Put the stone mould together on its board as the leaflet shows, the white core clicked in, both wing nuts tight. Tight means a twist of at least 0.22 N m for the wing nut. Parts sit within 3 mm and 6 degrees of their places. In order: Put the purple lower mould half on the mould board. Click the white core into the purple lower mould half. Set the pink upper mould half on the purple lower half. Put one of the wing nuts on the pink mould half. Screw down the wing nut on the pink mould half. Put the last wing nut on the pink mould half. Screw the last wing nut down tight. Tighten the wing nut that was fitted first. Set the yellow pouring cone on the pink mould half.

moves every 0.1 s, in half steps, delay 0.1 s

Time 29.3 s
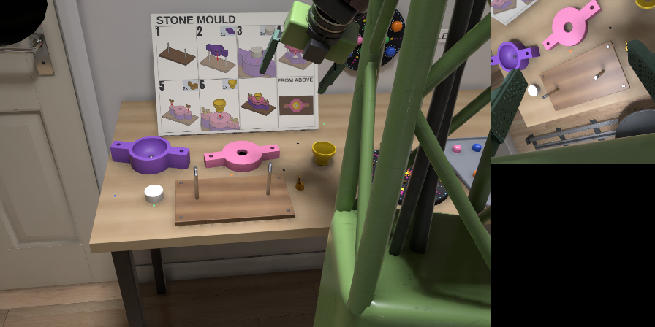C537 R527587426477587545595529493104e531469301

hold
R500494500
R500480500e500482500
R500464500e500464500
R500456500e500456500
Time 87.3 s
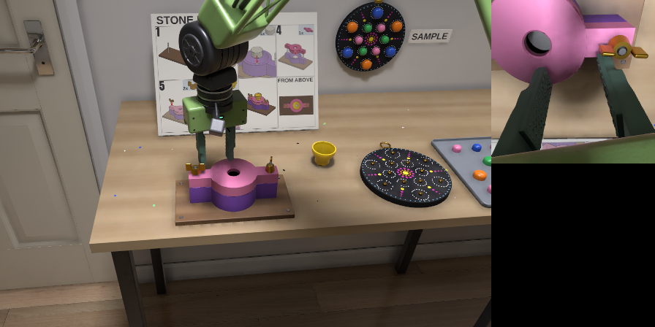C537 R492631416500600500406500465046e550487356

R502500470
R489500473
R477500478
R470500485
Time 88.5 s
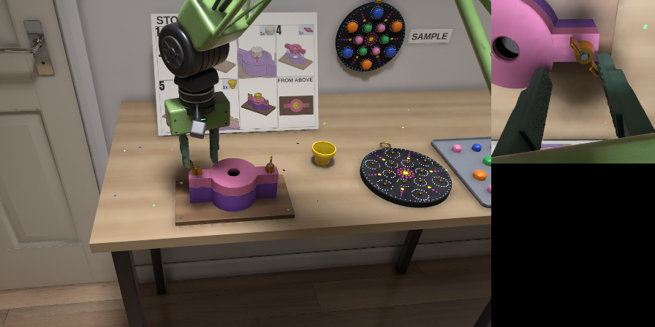C537 R484631416500600500406500465046e545490356

R531500513
R534500503
R530500489
R521500478
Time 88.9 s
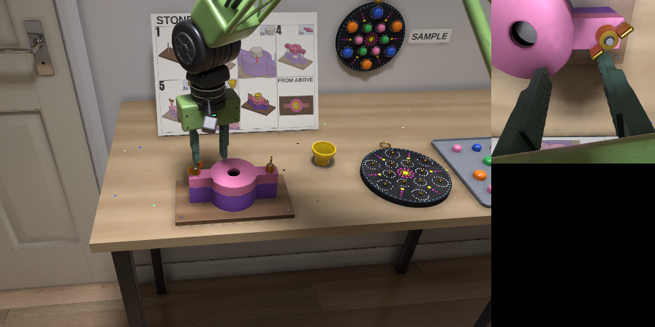C537 R489631419500600500406500465046e548489358

R515500473
R512500471
R503500469
R492500469
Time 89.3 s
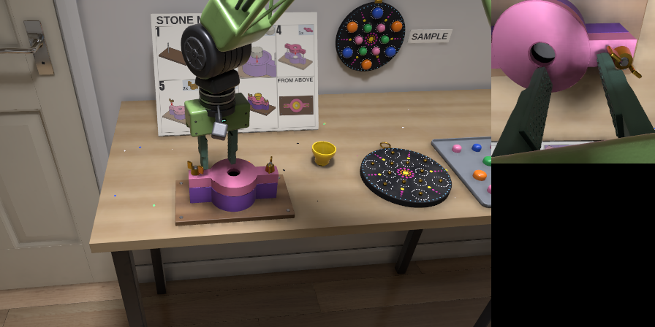C537 R493631414500600500406500465046e550486355

R481500476
R472500484
R469500497
R470502511
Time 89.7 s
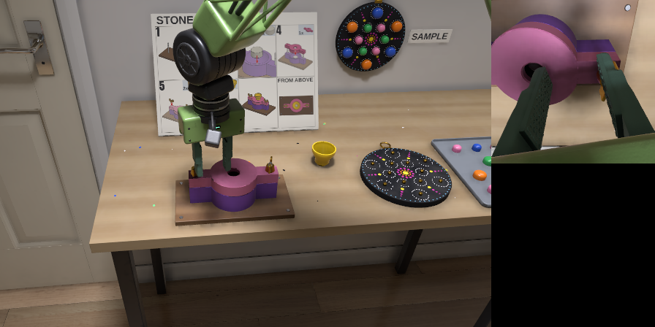C537 R490631409500600500406500465045e548486352

R476502522
R484500526
R490500531
R494500532
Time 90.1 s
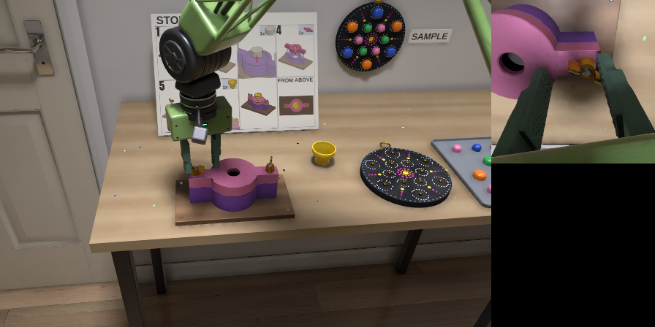C537 R485631412501600500406500465046e545488354

R504500529
R516500524
R518500515
hold
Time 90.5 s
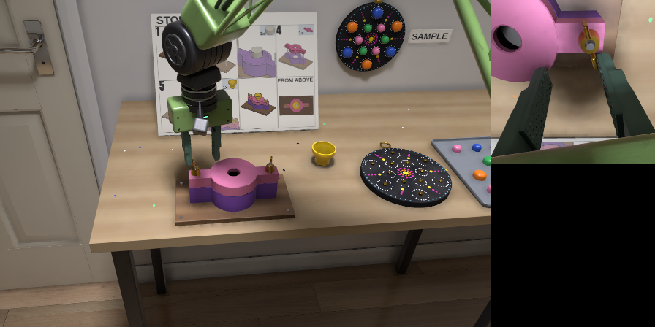C537 R486631418500600500406500465046e546490358

hold
hold
R516502500
R528502500
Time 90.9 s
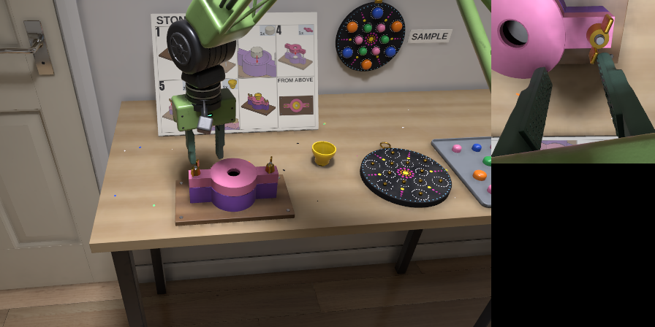C537 R487631419500600500406500465046e546490358

R529500490
R521500478
R516500472
R510500472
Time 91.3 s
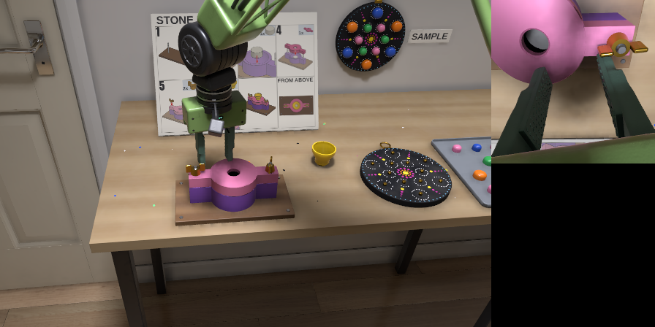C537 R492632417500600500406500465046e549488357

R503500469
R495500469
R482500475
R472500484
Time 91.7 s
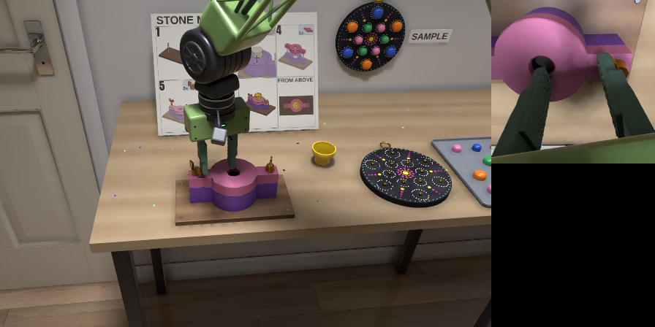C537 R493632411500600500406500465046e550486353

R469500497
R469500508
R476500519
R482502527
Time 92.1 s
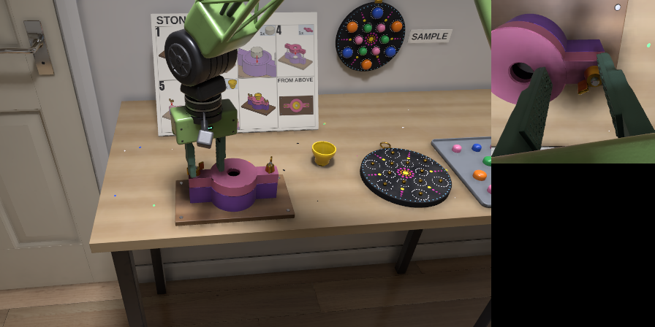C537 R487632409501600500406501465045e546487353

R489500532
R493500533
R505500528
R518502525
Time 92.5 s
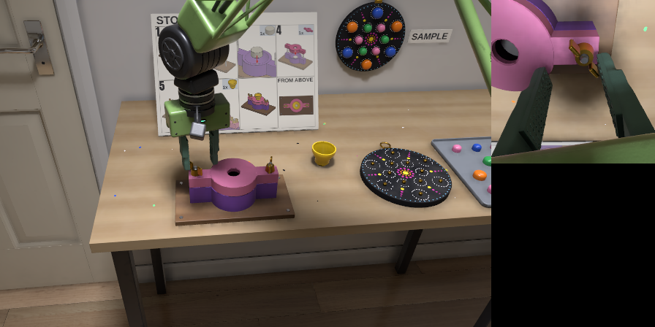C537 R484632415500600500406500465046e545490356

R529500519
R532500509
R531500492
R524500478
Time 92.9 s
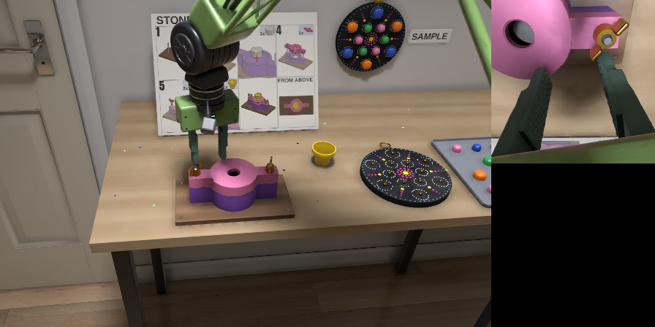C537 R488632419500600500406500465046e548489358

R518500473
R512500473
R505500470
R499500467
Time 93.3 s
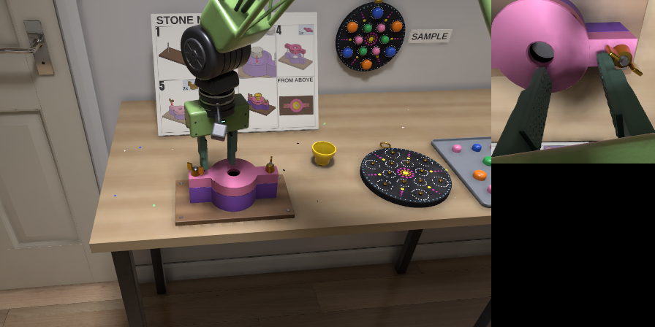C537 R493632415500600500406500465046e550487356

R486500473
R473500482
R467502496
R468500504
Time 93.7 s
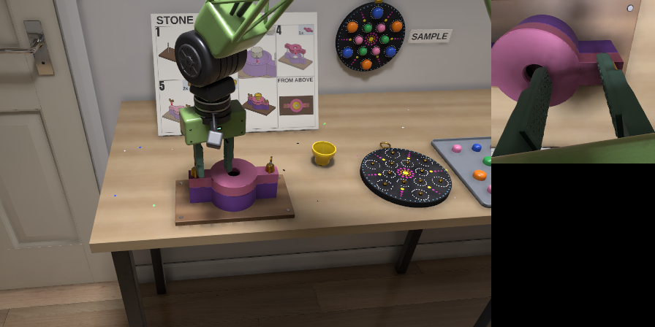C537 R491632409500600500406500465045e548486352

R475500518
R482502524
R480506514
R477510499
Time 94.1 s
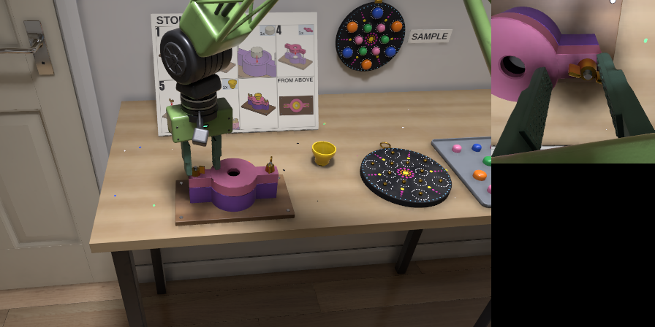C537 R485632411501600500406501465046e545488354

R485508496
hold
hold
R501500498500500500464
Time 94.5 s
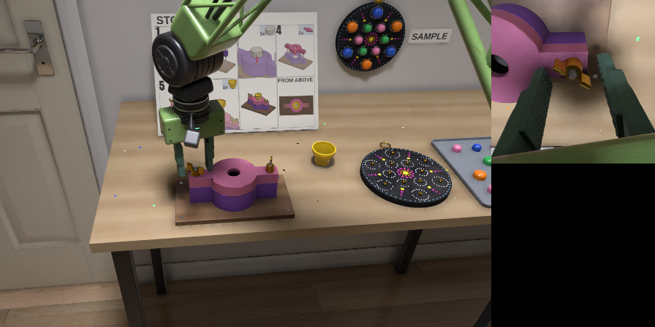C537 R482633411500600500406500465046e543490355

hold
R500500500
hold
hold
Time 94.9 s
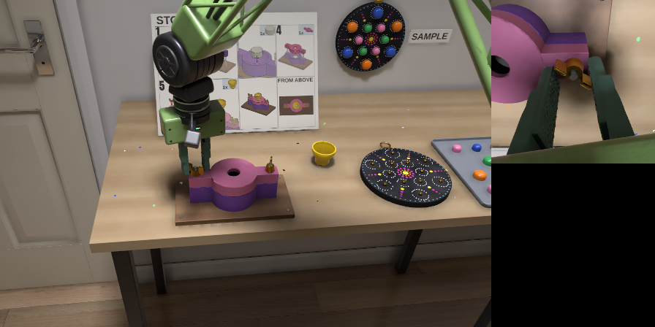C537 R482633411500600500406500465023e543490355

hold
R500500500500506500500
R500500500500534500500
R500500500500562500500
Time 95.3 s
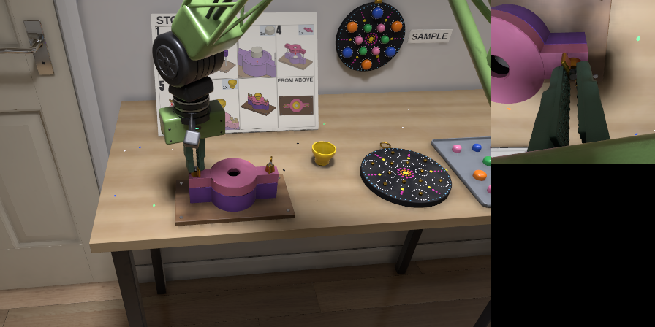C537 R482633411500600500406500467009e543490355

R500500500500576500500
R500500500500578500500
R500500500500578500500
R500500500500580500500
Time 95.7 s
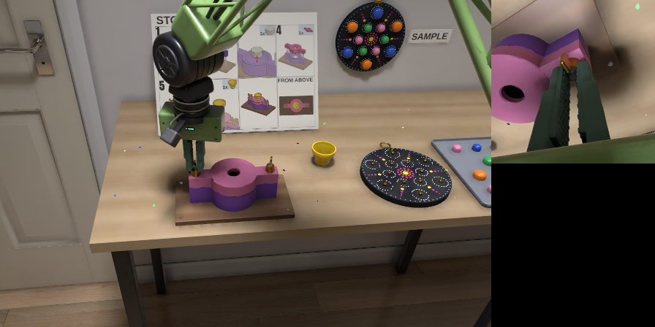C537 R482633411500600500402500519010e543490355

R500500500500580500500
R500500500500578500500
R500500500501578498500
R500500500501574498500
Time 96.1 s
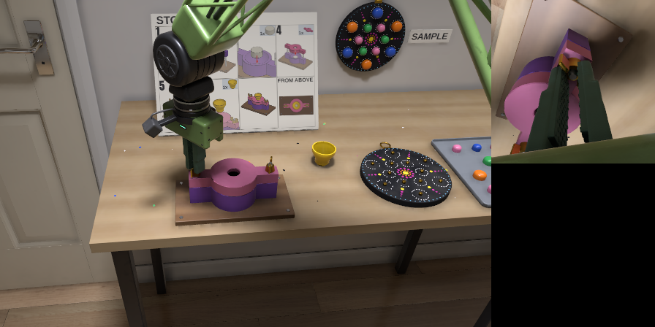C537 R482633411500600500429500571012e543490355

R500500500500568500500
R500500500502548501500
hold
R500502500500508500500
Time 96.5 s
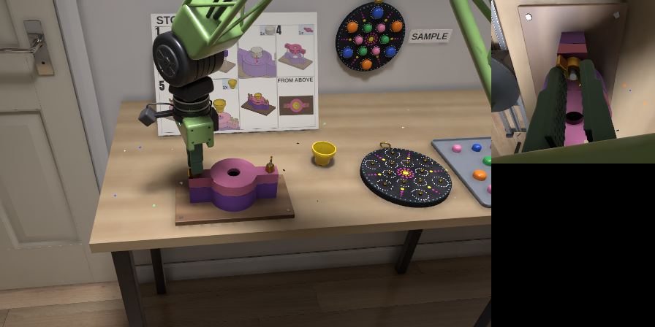C537 R482633411500600500467500594015e543490354

hold
R500502500500506500510
R500502500500506500509
hold
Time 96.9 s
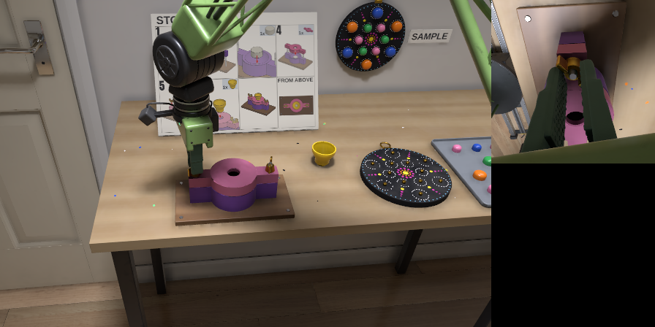C537 R482633411500600500469500595018e543490354

hold
R500498500
R500484500
R503468500500498500500
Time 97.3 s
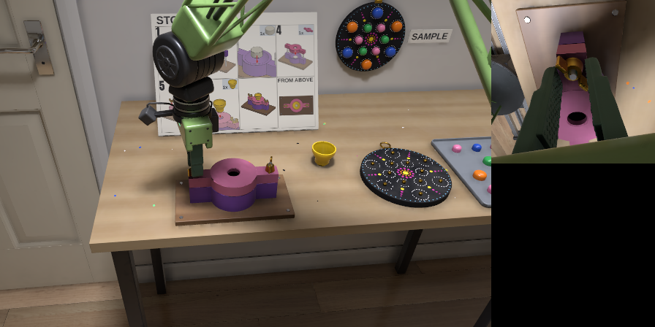C537 R482633411500600500470500596024e543490355

R521462502500482500500
R545464506500464500500
R566474509500448500500
R577486508500436500500
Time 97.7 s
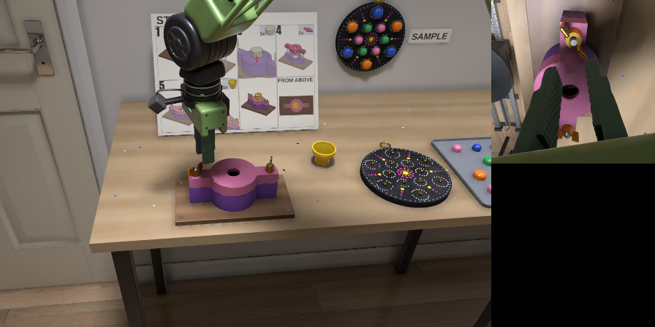C537 R489625412500600501453499588024e549485352

R580494510498432499500
R583500510498432499500
R583510510500432500500
R583516510500432500500
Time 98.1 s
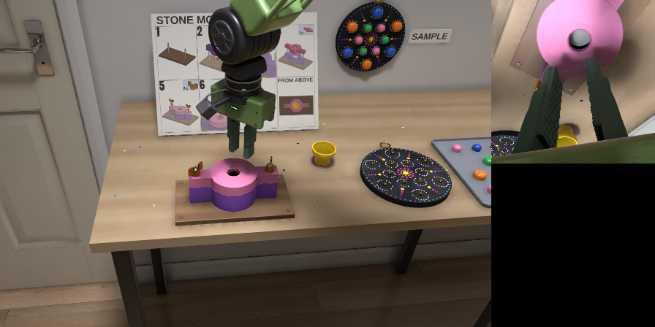C537 R507625414500600500416500554024e559480352

R566526509500444500500
R540534505500466500500
R517534501500484497500
R506524500
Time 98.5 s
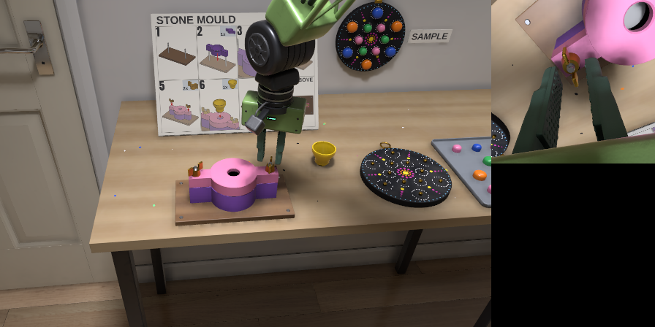C537 R519631416499600500402499521024e565480355

R500514500
R500506500
hold
hold
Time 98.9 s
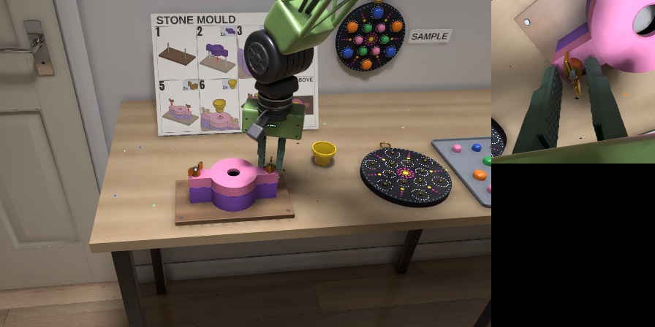C537 R519634416500600500402500520024e564481357

hold
R500500500500500500486
R500498500
hold
R500498500500506500500
R500500500500534500500
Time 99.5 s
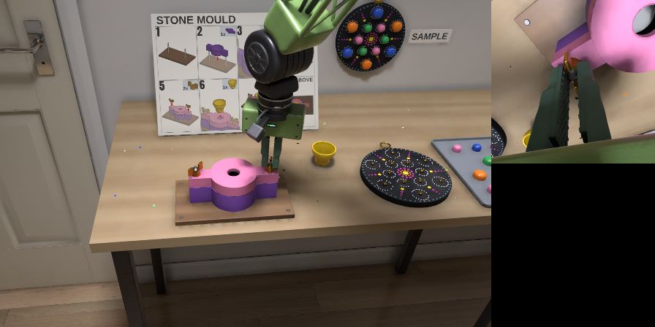C537 R519633416500600500402500520011e564481357

R500500500500566500500
R500500500500580500500
R500500500502582501500
R500500500500582500500
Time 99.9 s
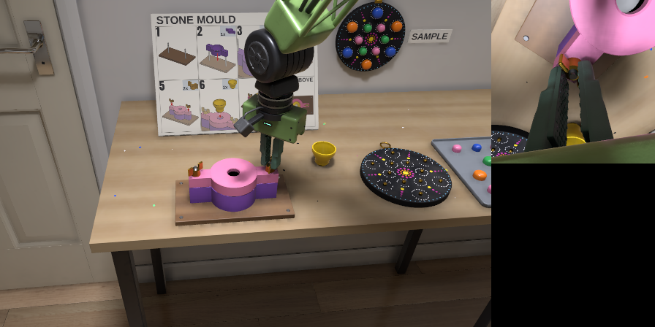C537 R519633416500600500419500558012e564481357

R500500500500582500500
R500500500500584500497
R500500500500584500500
R500500500500580500500
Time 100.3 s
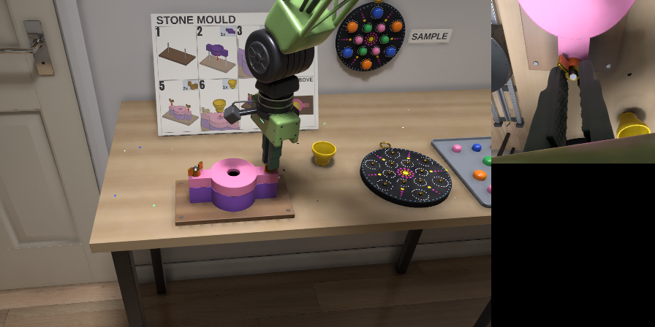C537 R519633416500600500467500594013e564481357

R500502500500574500505
R500502500500552500500
R500502500500526500500
hold
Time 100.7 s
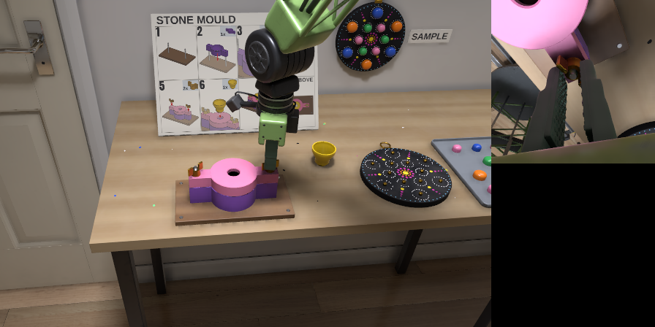C537 R519633416500600500512500599015e564481357

hold
R500502500500508500510
R500502500500506500508
hold
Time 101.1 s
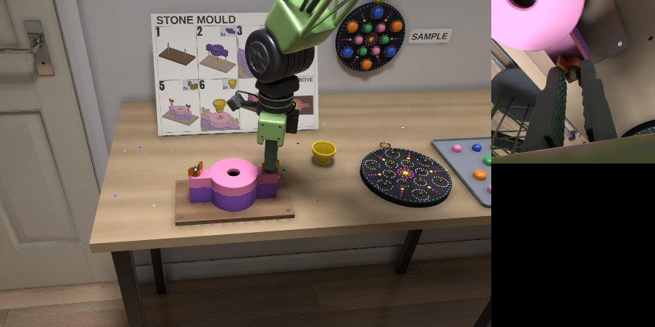C537 R519633416500600500517500599019e564481357

hold
R500496500500502500500
R500480500
R503466503500504503500
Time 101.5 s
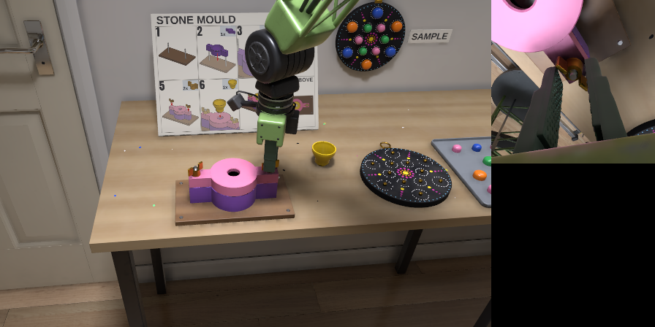C537 R519633416500600500519500598024e564481357

R514466514502510510500
R524472528504516517500
R533480536506522521500
R536488538508526522540
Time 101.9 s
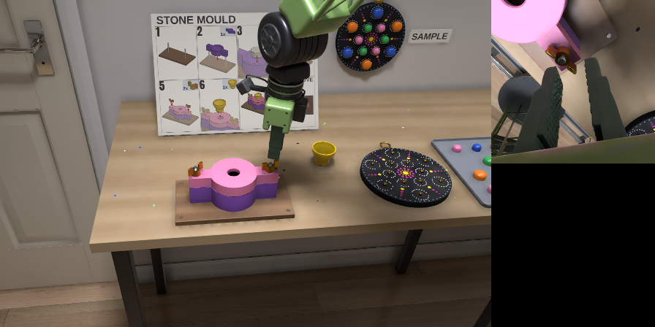C537 R522626419493600502526500597024e571477354

R536492544509528523540
R538494542511526525540
R535498540512524523540
R532502537510522519531
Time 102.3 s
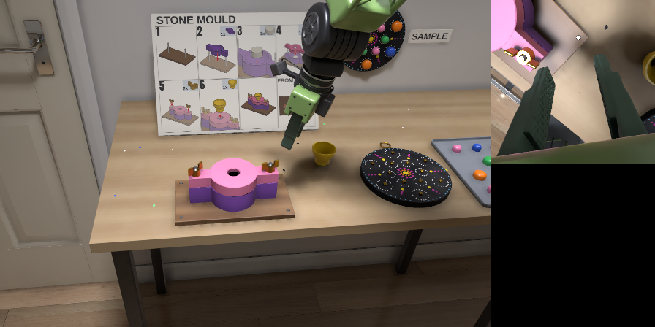C537 R530624428477597511545500589046e581475355

R527500533510520516500
R524502528510516513500
R522502524509514511500
R520504522509514511500
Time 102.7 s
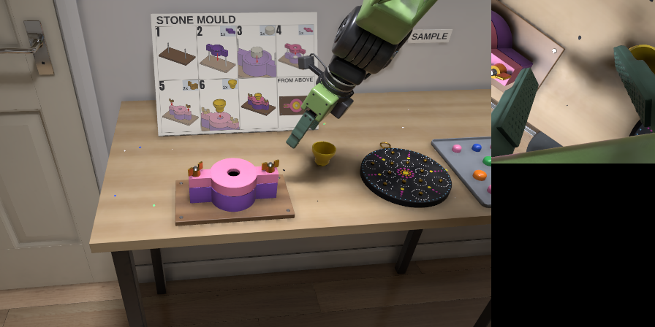C537 R536624435467592523558500582077e586474357

R519502521508512509500
R517502520506512508500
R516504519506512508500
R516506519506510508500
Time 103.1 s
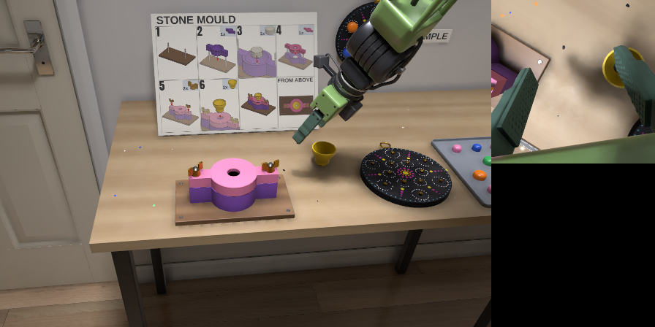C537 R541625440464588531565500576077e589475358

R516506519508510506500
R516506519509510508500
R517506517509510508500
R517508520508512506500
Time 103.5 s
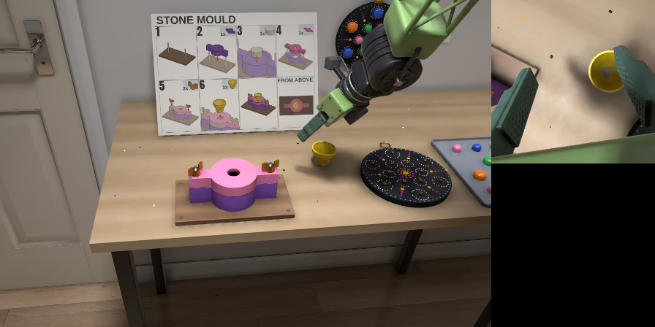C537 R544626443461584539571500571077e590476361

R517512520508512506500
R520518522509512508500
R522524524511512509500
R517526520508510506500
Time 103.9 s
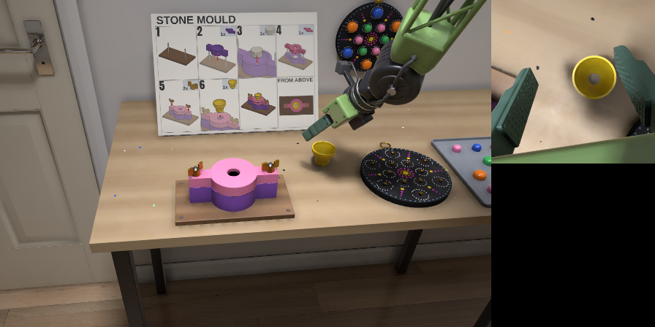C537 R548629447461580546576500565077e591478366

R511526512505508504500
R505518504
R502508501
hold
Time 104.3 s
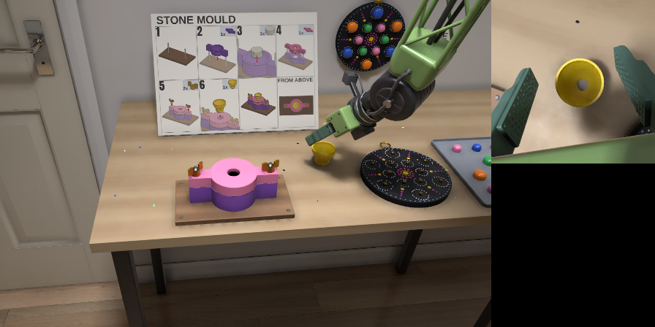C537 R551635451461576553580500560077e591482372

hold
R500508500
R498516499
R497526500
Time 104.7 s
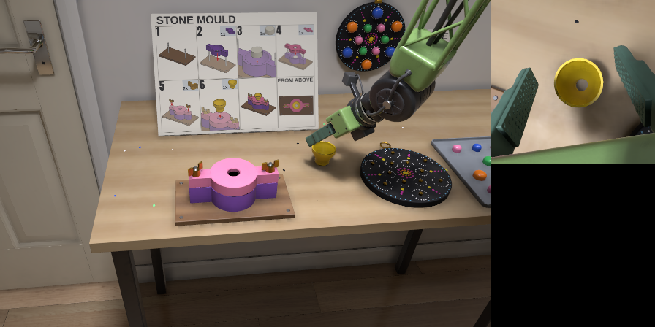C537 R551635451461575553580500560077e591482372

R500532500
R500536500
R500532500
R498522499
